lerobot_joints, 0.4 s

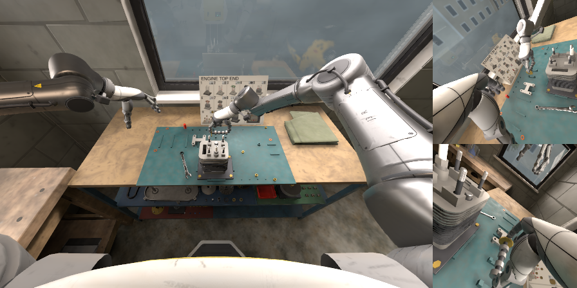R joints 90 33 -127 67 7 36 75, 687 -16 112, 1 6 -100, -1 100 6, 57, tips 10 1 134, 16 100 135, 7 48 68, -11 46 61. L joints 74 89 -76 130 77 -44 30, 580 286 297, 0 0 -100, -81 58 0, 104, tips 8 13 132, 25 -115 134, 7 -115 134, -11 -116 130. Torso joints 826. Base. Head 0 50. Camera 135 2 670, 64 0 -77, 0 -100 0
{"right_j1.pos": 90.4, "right_j2.pos": 32.5, "right_j3.pos": -126.9, "right_j4.pos": 67.5, "right_j5.pos": 6.5, "right_j6.pos": 35.7, "right_j7.pos": 74.9, "right_grip.pos": 55, "right_thumb_x.pos": 10.4, "right_thumb_y.pos": 0.5, "right_thumb_z.pos": 133.9, "right_index_x.pos": 16.5, "right_index_y.pos": 99.8, "right_index_z.pos": 135.3, "right_middle_x.pos": 7.1, "right_middle_y.pos": 48.2, "right_middle_z.pos": 68.1, "right_ring_x.pos": -10.8, "right_ring_y.pos": 45.9, "right_ring_z.pos": 60.6, "left_j1.pos": 74.1, "left_j2.pos": 88.9, "left_j3.pos": -76.1, "left_j4.pos": 129.6, "left_j5.pos": 76.9, "left_j6.pos": -43.9, "left_j7.pos": 30.0, "left_grip.pos": 100, "left_thumb_x.pos": 8.4, "left_thumb_y.pos": 12.8, "left_thumb_z.pos": 131.9, "left_index_x.pos": 24.7, "left_index_y.pos": -114.8, "left_index_z.pos": 133.8, "left_middle_x.pos": 6.8, "left_middle_y.pos": -115.2, "left_middle_z.pos": 133.9, "left_ring_x.pos": -10.9, "left_ring_y.pos": -115.9, "left_ring_z.pos": 129.7, "t1.pos": 826.3, "forward.pos": 0.0, "left.pos": 0.0, "turn_left.pos": 0.0, "pan.pos": -0.1, "tilt.pos": 50.0}

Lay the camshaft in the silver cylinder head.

{"right_j1.pos": 102.5, "right_j2.pos": 41.6, "right_j3.pos": -126.9, "right_j4.pos": 87.7, "right_j5.pos": 3.3, "right_j6.pos": 29.5, "right_j7.pos": 83.0, "right_grip.pos": 41, "right_thumb_x.pos": 11.4, "right_thumb_y.pos": 25.5, "right_thumb_z.pos": 133.8, "right_index_x.pos": 17.4, "right_index_y.pos": 76.4, "right_index_z.pos": 135.0, "right_middle_x.pos": 7.1, "right_middle_y.pos": 48.4, "right_middle_z.pos": 67.3, "right_ring_x.pos": -11.6, "right_ring_y.pos": 47.1, "right_ring_z.pos": 60.1, "left_j1.pos": 74.1, "left_j2.pos": 88.9, "left_j3.pos": -76.2, "left_j4.pos": 129.6, "left_j5.pos": 76.8, "left_j6.pos": -43.9, "left_j7.pos": 30.0, "left_grip.pos": 100, "left_thumb_x.pos": 8.3, "left_thumb_y.pos": 12.5, "left_thumb_z.pos": 132.1, "left_index_x.pos": 24.7, "left_index_y.pos": -114.7, "left_index_z.pos": 133.7, "left_middle_x.pos": 6.8, "left_middle_y.pos": -115.3, "left_middle_z.pos": 133.9, "left_ring_x.pos": -10.9, "left_ring_y.pos": -116.0, "left_ring_z.pos": 129.6, "t1.pos": 826.3, "forward.pos": 0.0, "left.pos": 0.1, "turn_left.pos": 0.0, "pan.pos": -0.1, "tilt.pos": 50.0}
